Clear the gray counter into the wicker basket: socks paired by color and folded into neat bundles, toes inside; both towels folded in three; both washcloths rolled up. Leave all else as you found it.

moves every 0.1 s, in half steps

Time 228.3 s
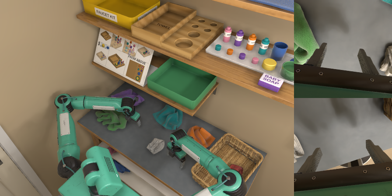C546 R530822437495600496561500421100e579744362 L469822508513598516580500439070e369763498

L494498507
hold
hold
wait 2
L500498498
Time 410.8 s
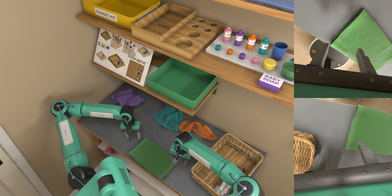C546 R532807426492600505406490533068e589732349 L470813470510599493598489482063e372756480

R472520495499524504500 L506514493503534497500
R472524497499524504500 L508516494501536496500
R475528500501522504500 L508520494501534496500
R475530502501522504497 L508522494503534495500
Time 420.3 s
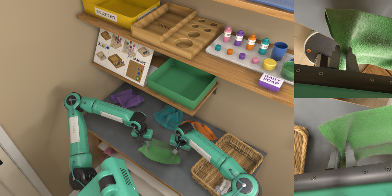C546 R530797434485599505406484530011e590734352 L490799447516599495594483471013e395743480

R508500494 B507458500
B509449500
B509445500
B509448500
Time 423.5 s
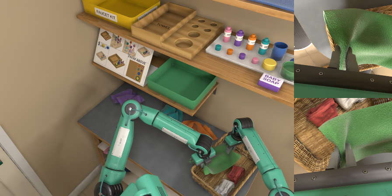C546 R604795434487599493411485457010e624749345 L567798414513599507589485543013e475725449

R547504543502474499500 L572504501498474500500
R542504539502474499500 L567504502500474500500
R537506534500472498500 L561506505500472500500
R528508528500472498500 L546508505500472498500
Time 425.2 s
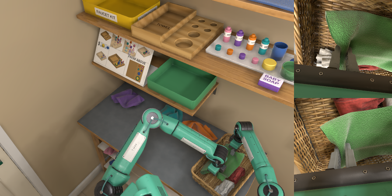C546 R616819446491599492429488431010e621762357 L585821416509599509571487569012e498734443

L496498501
R496496499
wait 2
R498496500
hold
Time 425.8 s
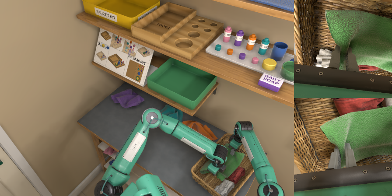C546 R615818446491599492429488431010e621762357 L585821416509599509571487569012e498734443

hold
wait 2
R498510501500500498500 L497510503500500502500
R499522506503500497500 L499522506497500503500
R500530508 L500528508497498503500
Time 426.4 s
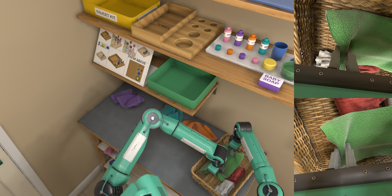C546 R615821446492599492429489431010e621763357 L585824417508599508571489569012e498736444

R500530506503500497500 L500530506497498503500
R500530502 L500530502
R502528499503498497500 L500530500498500501500
R505528497503498497500 L502528499498500501500
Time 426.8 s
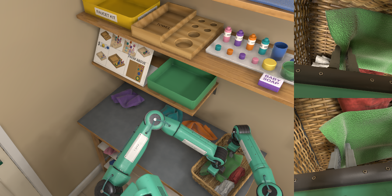C546 R616827447494600494428491431010e622766357 L585830418506600506571491570012e501741445

R505526497 L503526497498500501500
R500514498502500499500 L501514496
R499502498
R499496498
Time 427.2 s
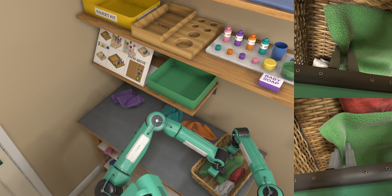C546 R617832447495600495429493430010e623768357 L586834417505600505572493569012e502743445

hold
hold
R501498502500500500510 L495500497
R505498505500500500524 L490500491500500500522
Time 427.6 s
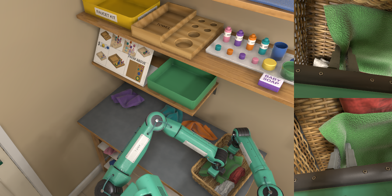C546 R617832447495600495429493430020e623768357 L586834417505600505572493569012e502743445

R508496510 L486498488
R510496511500500500521 L486494488500498500539e499492496
R510494511 L484494488
R510494511500500498508 L485494486500500500507
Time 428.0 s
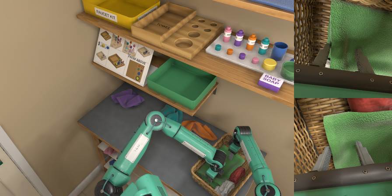C546 R620831450495600495429493430055e621769359 L583834414505600505571493570056e501741444

R508492508 L490492489
R505492505 L493492494
R500490502 L495490497
R498490500 L497490497
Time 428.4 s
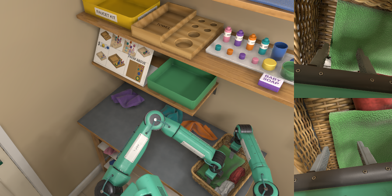C546 R621830451495600495429493430062e620769361 L582832413505600505571492570062e500739444

hold
L498496500
hold
hold
R498476500 L498478500
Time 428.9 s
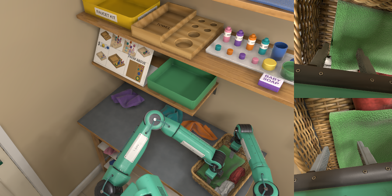C546 R621829451495600495429493430062e620768361 L582832413505600505571493570062e500739444

R498454500500500502500 L497456497
R498442500 L495444497
R498446500 L496446499502500499500
R498448500498500501500 L496448499
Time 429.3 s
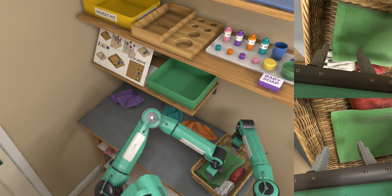C546 R621819451494600495429493430062e618764361 L582821413506600506571492570062e497735444

R500450500 L497452497
R498468500 L499470498
L498488500
R499498498 Le500498498
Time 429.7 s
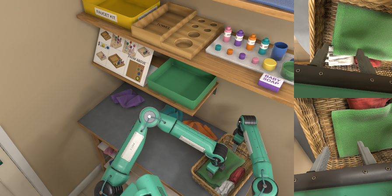C546 R621812451494600494429491430062e617761362 L582815413506600506571491570062e495732443

hold
hold
hold
hold
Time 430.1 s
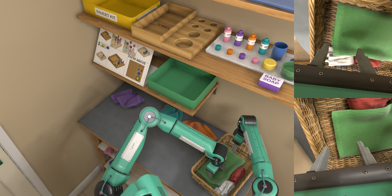C546 R622812451494600494429491430062e617761362 L582815413506600506571492570062e495731442

R492480490503500497500 L483482502498506501500
R484462480505500495500 L464462505497510503500
R478450472506500493500e514464468 L448450510495512505500
R473450467506498493500e515464467 L440450516494514509500
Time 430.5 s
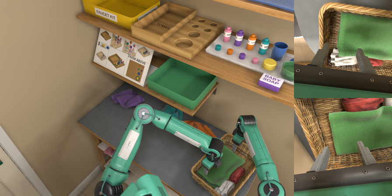C546 R618804447498600498429497430062e620756356 L574807415503600502576496564062e489729445

R472460464505498495500e516468461 L429462528494518507500
R472474462505498497500e517480463 L421476536497522505500
R472482462 L415486545500522502500
R472484462500498500500 L412488548500522500500e411510535
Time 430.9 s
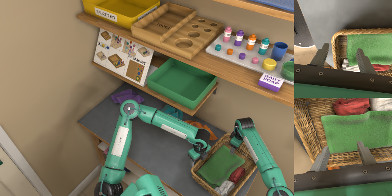C546 R613799440500600501429501429062e624750347 L559802422501600500585499553062e472729453

R472486462 L409490551500524502500e405512532
R474488463 L406492553500524502500e402518529
R476490463500498500500 L405494557500524500500e396526528
R476490465500496500500 L405494559502524500500e395530523
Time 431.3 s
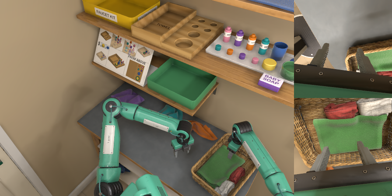C546 R607797431501600501431501428062e627748340 L536801435501600500594499534062e449733459

R473492467 L404494561502522500500e397534516
R476494465498498501497 L408494562500522502497e399536510
R476496465 L410496562500522502497e404538503
R474496465500498500500 L412498563502522500500e405542499
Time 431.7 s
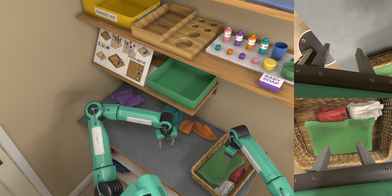C546 R603796425500600500432500427059e629746335 L518800448501600499598500520059e425740461

R472496464500496500500 L416500564506520501500e415540495
R470498464 L419500566508520500500e420540490
R469498466500496502500 L423500569510518500500e425538485
R467498469 L424502574512516501500e432540483
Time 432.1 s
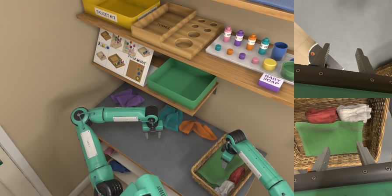C546 R595796416500600500434500425059e630745330 L498800464501600505600498503059e406750459

R464498470500496500500 L427504577512516501500e436540482
R464498472500496500500 L431504580513516499500
R462498472500496500500 L432506582513516499500
R459498473500496500500 L436508583512516501500
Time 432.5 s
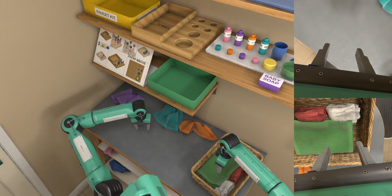C546 R588796411501600500436501423059e630744328 L484802480503599513600498492059e392760454

R459498473500496502500 L440508584512516501500
R459500475500496502500 L441510586510516500500e469524484
R462500478 L447508580511514499500
R466498479500498500500 L456506569511514499500
